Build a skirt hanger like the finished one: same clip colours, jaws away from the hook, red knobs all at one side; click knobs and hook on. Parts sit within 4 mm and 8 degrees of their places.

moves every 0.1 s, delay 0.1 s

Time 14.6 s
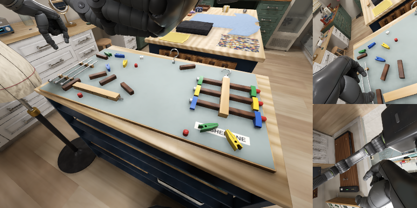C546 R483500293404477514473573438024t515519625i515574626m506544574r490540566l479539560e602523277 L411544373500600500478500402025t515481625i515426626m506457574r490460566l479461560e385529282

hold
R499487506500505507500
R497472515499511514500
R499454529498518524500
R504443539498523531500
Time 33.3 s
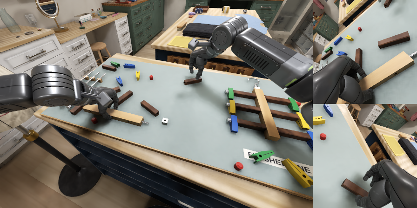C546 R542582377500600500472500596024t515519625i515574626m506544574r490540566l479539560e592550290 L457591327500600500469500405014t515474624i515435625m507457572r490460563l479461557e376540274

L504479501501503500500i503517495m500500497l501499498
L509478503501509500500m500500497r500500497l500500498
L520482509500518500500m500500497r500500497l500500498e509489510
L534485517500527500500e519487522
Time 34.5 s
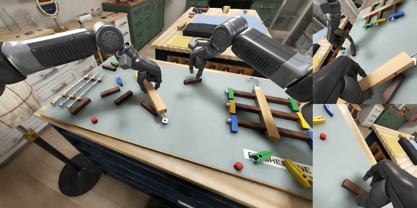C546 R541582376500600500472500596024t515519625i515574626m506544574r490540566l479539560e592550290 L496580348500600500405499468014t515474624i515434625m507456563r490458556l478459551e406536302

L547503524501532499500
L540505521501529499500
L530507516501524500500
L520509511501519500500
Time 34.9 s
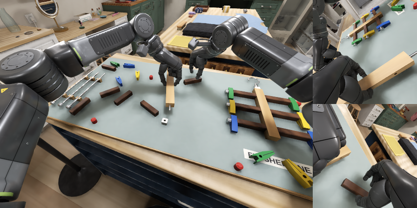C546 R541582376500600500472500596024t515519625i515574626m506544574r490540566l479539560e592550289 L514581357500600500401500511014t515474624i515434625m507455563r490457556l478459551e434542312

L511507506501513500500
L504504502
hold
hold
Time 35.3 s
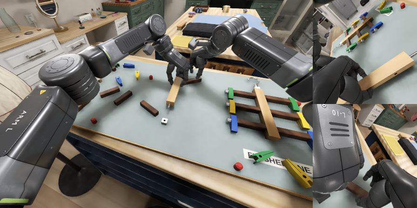C546 R541582376500600500472500596024t515519625i515574626m506544574r490540566l479539560e592550289 L521584361500600500405500531014t515474624i515434625m507455563r490457556l478459551e449545313

hold
hold
hold
L498498499
L497498499
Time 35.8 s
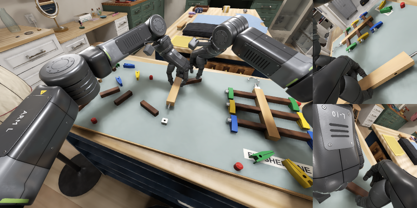C546 R541582376500600500472500596024t515519625i515574626m506544574r490540566l479539560e592550289 L520585361500600500405500530014t515474624i515434625m507455563r490457556l478459551e449545313

hold
hold
hold
L500501498
L500504497
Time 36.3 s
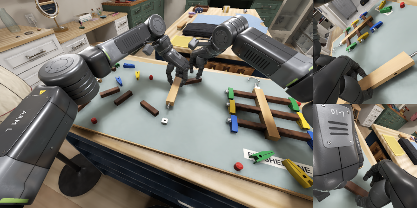C546 R541582376500600500472500596024t515519625i515574626m506544574r490540566l479539560e592550289 L520585361500600500405500530014t515474624i515434625m507455563r490457556l478459551e448545313

L500509497
L499511498
L499511498
L499508499
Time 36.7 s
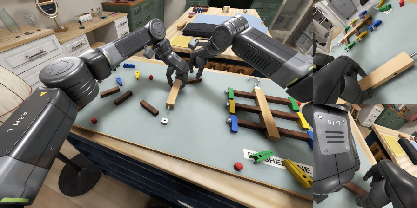C546 R541582376500600500472500596024t515519625i515574626m506544574r490540566l479539560e592550289 L520588360500600500405500530014t515474624i515434625m507455563r490457556l478459551e448547313

L500505499
L500503499
hold
hold
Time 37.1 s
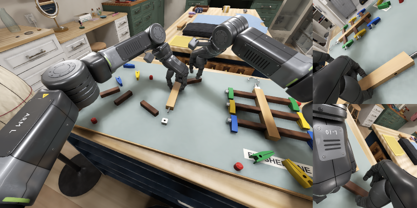C546 R541582376500600500472500596024t515519625i515574626m506544574r490540566l479539560e592550289 L520591361500600500405500530014t515474624i515434625m507455563r490457556l478459551e447549313

hold
R499506499t500506500i500495500
R498513499
R498519498t500506500i500495500
R499517499t500505500i500495500
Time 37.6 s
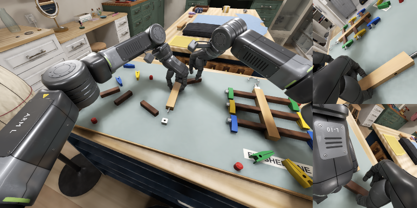C546 R541585376500600500472500596019t515523625i516571626m506544574r490540566l479539560e592552289 L520591361500600500405500530014t515474624i515434625m507455563r490457556l478459551e447549313

R500513499t500505500i500495500
R500509499t500505500i500494500
Rt500505500i500494500
Rt500505500i500494500
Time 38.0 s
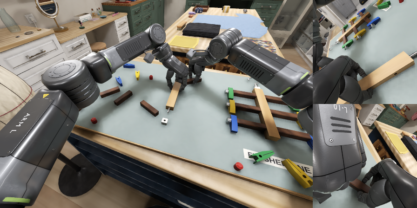C546 R541590376500600500472500596010t515529625i516565626m506544574r490540566l479539560e593555289 L520591361500600500405500530014t515474624i515434625m507455563r490457556l478459551e447549313

Rt500501500i500498500
R499499499t500507498i501493498m500500499l500500499
Rt501513495i502486495m500500497r500500497l501500497 Lt502483496
Rt502518493i503483493
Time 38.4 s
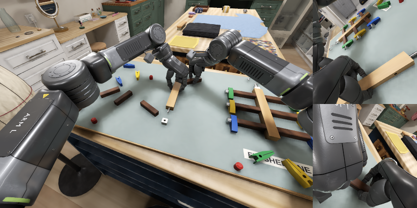C546 R541591376500600500472500596007t515531625i516562626m506544574r490540566l478539559e593555289 L520591361500600500405500530014t515474624i515434625m507455563r490457556l478459551e447549313

Rm500500497r500500497
Rt501518494i502483494m500500497r500500497l501500497
Rm500500497
R499498498m500500497r500500497
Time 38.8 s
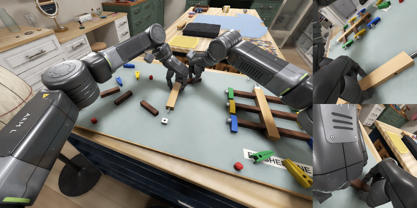C546 R541591376500600500472500596005t515532624i515562625m506544570r490540562l479539556e593555289 L520591361500600500405500530014t515474624i515434625m507455563r490457556l478459551e447549313

Rt502517495m500500497r500500497l500500498
R499498499
Rm500500497r500501497l500501498
hold
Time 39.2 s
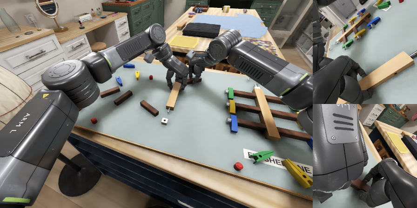C546 R541591376500600500472500596005t515532624i515561625m506544567r490540559l479539553e593555289 L520591361500600500405500530014t515474624i515434625m507455563r490457556l478459551e447549313

Rm500500497l500501499
L499499498499500500500t501491498i501509498
Rm500501498r500501499l500501499 Lt499500500i500501500
L499500499498500500500t500501500i500499500
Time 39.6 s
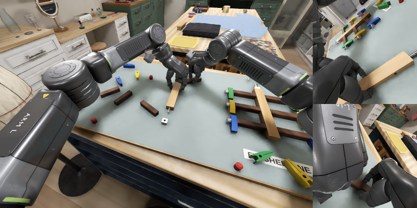C546 R541591376500600500472500596006t515532624i515561625m506544564r490541557l479540552e593555289 L520591360500600499405500530015t515474624i515434625m507455563r490457556l478459551e448549313

Lt500502500i500499500
Rr499501499l500501499 L500499499498500501500t500502500i500498500
Lt500502500i500497500
L500493499t500507500i500492500m500501504r500502504l500500502
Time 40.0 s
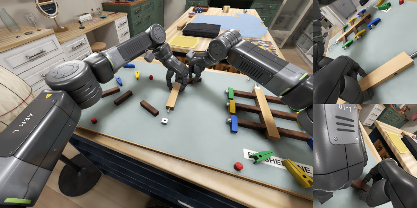C546 R541591376500600500472500596006t515532624i515561625m506545563r490542556l478542551e593555289 L520591361499600497405500530018t515477625i515432626m507455563r490457556l478459551e449549313

L499485499499500500500m500500506r500501503l500501503
L498478499500497500500m500500506r500502507l501502506e501487499
L496477499500491500500m499500506r500500504e489486499
L490480500501482500500m499501505r500500504l500500503e469487499
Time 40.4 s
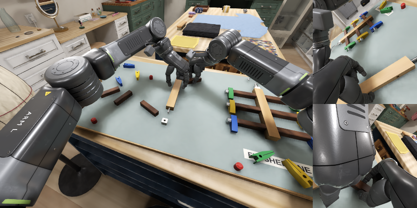C546 R541591376500600500472500596006t515532624i515561625m506545563r490542556l478542551e592555289 L520586361499600496404500528028t515483625i515424626m507455569r490459561l479460556e451547313

L482483501500472500500r500500502l500500502e456486498
L476485503501465500500m500501502r500500502l500500502
L473486504501462499500t500499500
L472488504501462499500r500501501
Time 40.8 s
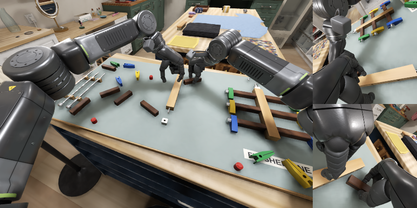C546 R541591376500600500472500596006t515532624i515561625m506545563r490542556l478542551e593555289 L513579362500600497400500490028t515483625i515424626m506457574r490459564l478461559e435540312

L471489504500462500500r500501501
L470490504500462500500e470473484
L470490505500462500500r500501501e477471483
L468490505501461500500e481470482
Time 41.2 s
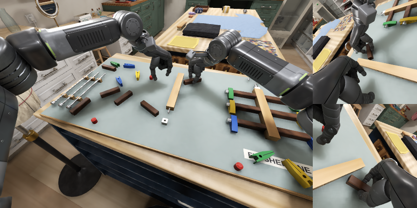C546 R541591376500600500472500596006t515532624i515561625m506545563r490542556l478542551e593555289 L502576364501600499418500443027t515483625i515424626m506457574r490459565l478461559e419532307

L468491505500461501500e489474485
L467491505500462501500e493476486
L468489506500463501500e497478488
L471490505500467500500e499482490
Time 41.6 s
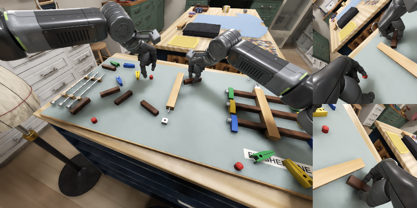C546 R541591376500600500472500596006t515532624i515561625m506545563r490542556l478542551e593555289 L489572367501600500456500410027t515482625i515424626m506457574r490460566l478461559e413521300

L475491504500474500500
L483494502500483501500
hold
hold
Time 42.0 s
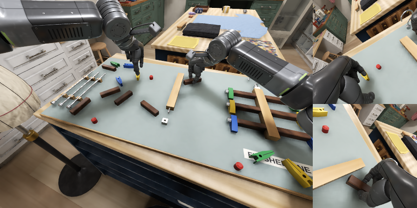C546 R541591376500600500472500596006t515532624i515561625m506545563r490542556l478542551e593555289 L481570369501600500486500401027t515482625i515424626m506457574r490460566l478461559e412516297

L500499499500500500500
hold
R500497498
R500490498
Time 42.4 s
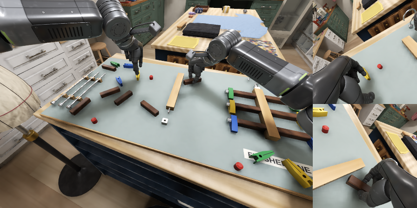C546 R541591376500600500472500596006t515532624i515561625m506545563r490542556l478542551e593555289 L480570369501600500487500401027t515482625i515424626m506457574r490460566l478461559e413515297

R500481497501501500500
R497475489501506500500
R493474477501512500500e508483495
R487480459500518500500
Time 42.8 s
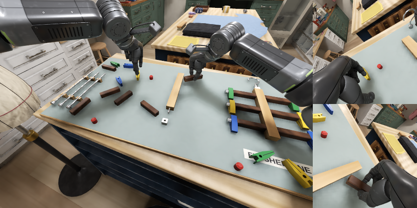C546 R540584374500600501477499597006t515532624i515561625m506545563r490542556l478542551e593552289 L480570369501600500487500401027t515482625i515424626m506457574r490460566l478461559e413515296

R483486446500523499500
R481493440499524500500
R482498442499524500500
R484503451499521500500e495492502
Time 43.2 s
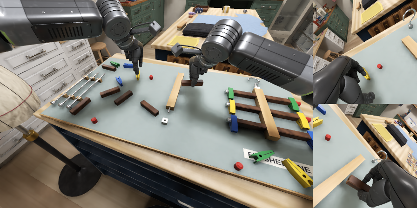C546 R534580354500600501506499600006t515532624i515561625m506545563r490542556l478542551e598547286 L480570369501600500487500401027t515482625i515424626m506457574r490460566l478461559e413515297

R487507460499517499500
R491510472499513499500
R494512481499510500500
R497508491 L501499499
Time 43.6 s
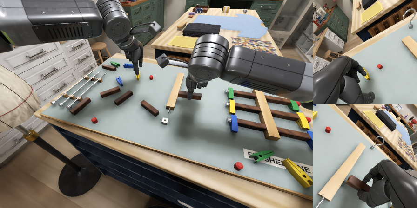C546 R530583340501600501527499596006t515532624i515561625m506545563r490542556l478542551e596545287 L481570369501600500487500401027t515482625i515424626m506457574r490460566l478461559e413516297

hold
hold
hold
R500505498
R499511498
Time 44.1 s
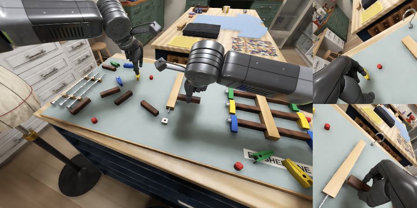C546 R529584339501600500530500595006t515532624i515561625m506545563r490542556l478542551e595546288 L481570369501600500487500401027t515482625i515424626m506457574r490460566l478461559e413516297

R500514499
R500512500
R500508499
R500505499
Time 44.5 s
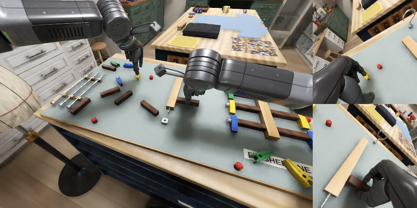C546 R529589339501600500530500595006t515532624i515561625m506545563r490542556l478542551e595549288 L481570369501600500487500401027t515482625i515424626m506457574r490460566l478461559e413516297

hold
R501500499
hold
hold
hold
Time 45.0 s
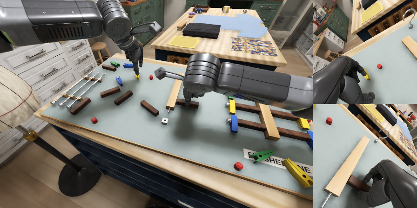C546 R529591339501600500530500595006t515532624i515561625m506545563r490542556l478542551e595550288 L481570369501600500487500401027t515482625i515424626m506457574r490460566l478461559e413516297

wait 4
R501499499500500501500t502509498i502491498 L493500494500505500500t500495500i500506500
Rt500499500i500499500 L483502489500511500500
R501499499501500502500i500501500 L470503483500520500500t500495500i500506500
Rt500498500i500501500 L462504479500528500500t500498500
R500499499501500502500t500499500i500502500 L458504476500533500500t500493498i500508498m500500499r500499499
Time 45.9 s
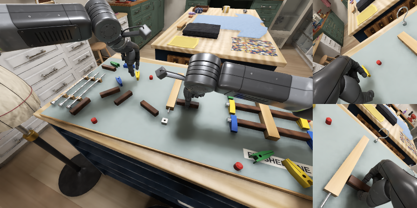C546 R529591339499600500530500595009t515530624i515563626m506545563r490542556l478542551e596550287 L475571366500600500474500404020t515478625i515429626m506457574r490460566l478461559e404518294

R500497499t500498500i500503500 L457504475500535500500t500499500i500502500m500500501r500499500e454529474
R501490499t500492500i500508500m500498503r500500503l500498503 L458503475500536500500t500494499i500507499m500500499r500500499e462527475
R502481498500500501500t500487500i500513500m500498505r500499503 L459504476500537500500t500501501i500497501m500499501r500500501
R503478497501495502500t500483500i500516500m500499509r500498507l501498506 L460504477500537500500
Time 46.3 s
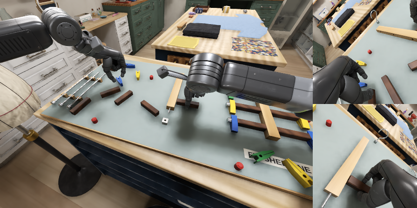C546 R529590339497600501530500595013t515527624i515567626m506544563r490542556l478542551e597550287 L459573357500600500434500425014t515474624i515434625m506457574r490459566l478461559e386529284

R506480494501488503500t500482500i500517500m500500506l501500504 L460505477500538500500
R513485487501478505500t500482500i500518500m500501506l501500502 L461505478500538501500
R521487480500471508500t500485500i500514500r500500502l500500502e547507464 L463505478500537501500
R527490474499466509500i500508499r500500502 L465506479500537501500
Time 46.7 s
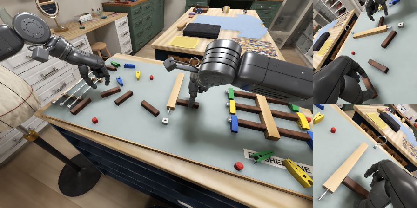C546 R531582337494600501516500599044t515506625i515588626m506543572r490540563l478540556e604549283 L443575348501600500406501465016t515475625i516431626m506456574r490460566l478461559e379539278

R529491472499464510500m500500501 L466507479500537501500e498506500
R529494470498463510500r500500502l500500501 L468509481500536501500e501502503
R529495470497463509500l501500501 L471510484499533501500
R529496471495463509500 L480511488499528501500
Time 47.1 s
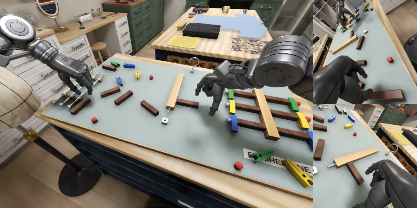C546 R541579327482598494470500595058t515497625i515596625m506544574r490540565l478540558e621554265 L429578341501600501401501513016t515475625i516431626m506456574r490460566l478461559e377542277

R529496472494463508500 L488510493499521501500
R529498471493463508500l500499501 L495507496500512501500
R529498470493463507500
R528499469492463506500
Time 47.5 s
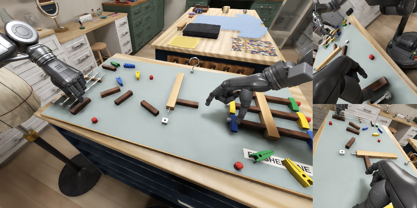C546 R551578315479595478429500570058t515497625i515596625m506544574r490540566l479539559e628558254 L423582337501600500409501541016t515475625i516431626m506456574r490460566l478461559e378543279

R528500470491463504500
R526502471490463503500
R525504472490463502500e492503515 L500499500
R522505473490463501500e490502517
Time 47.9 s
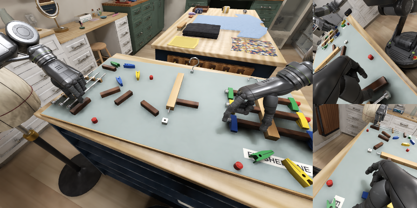C546 R562578304488591460404500529058t515497625i515596625m506544574r490540566l478539560e627561255 L423582337500600500409500542016t515475625i516431626m506456574r490460566l478461559e378543279

R520506476490465499500
R514508482492471499500
R508509488494479498500e491503514
R504506494496488499500e495500508
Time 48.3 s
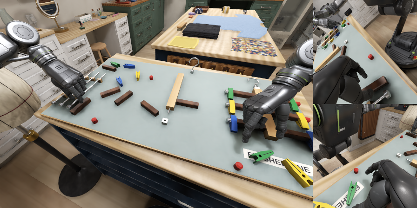C546 R571581294508586449401500485058t515497625i515596625m506544574r490540566l478539560e624563261 L423582337500600500409500542016t515475625i516431626m506456574r490460566l478461559e378543279

R501502497498495499500
R501500499
hold
hold
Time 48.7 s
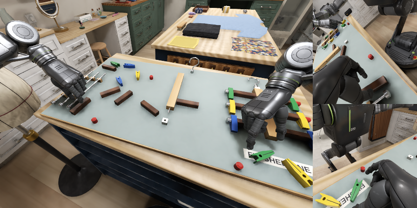C546 R572582293514584447403500474058t515497625i515596625m506544574r490540566l478539560e623563263 L423582337500600500409500542016t515475625i516431626m506456574r490460566l478461559e378543279

hold
hold
R500500499 L501499499
hold
hold
L501499499
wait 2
R501506495t500504500i500494500e503498496 L501505500
R502513491e506497491 L502512500
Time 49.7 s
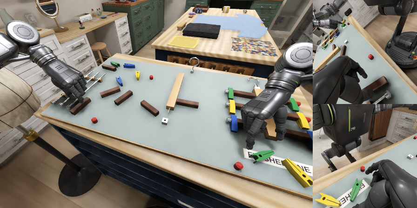C546 R572582293514584447403500474058t515497625i515596625m506544574r490540566l478539560e623563263 L423582337500600500409500542016t515475625i516431626m506456574r490460566l478461559e378543279

R503518488t500504500i500494500e508500488 L501517500499500500500
R503517488t500503500i500494500e507503488 L501517499
R503514490t500503500i500494500 L500514499500500500500
R502509493t500503500i500494500 L500509499
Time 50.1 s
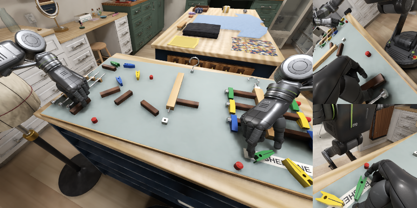C546 R573589289514584447403500474048t515502625i515587625m506544574r490540566l478539560e625563259 L424589338500600499409501541016t515475625i516431626m506456574r490460566l478461559e378545280

R501505496t500503500i500494500
Rt500503500i500495500
Rt500503500i500495500 L501499499
R500499499t500502500i500497500
Rt500509500i500491499m500500498r500501498l501501498
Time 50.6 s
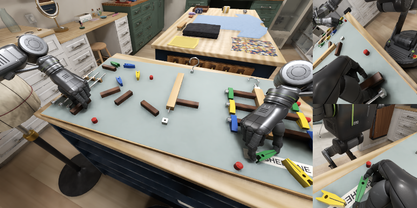C546 R573591288514584447403500474043t515504625i515581625m506544574r490540566l478539560e626564257 L424591338500600500409500542016t515475625i516431626m506456574r490460566l478461559e378546279

Rt500516499i501485498m500500497r500500497
Rt500518499i501483498m500500497l501501497
Rt501519499i502482498m500500497r500500497 Lt500494500i500506500
Rm500500497r500500497l501500498
Ri502481497m500500497r500500497l500500498 Lt500494500i500506500
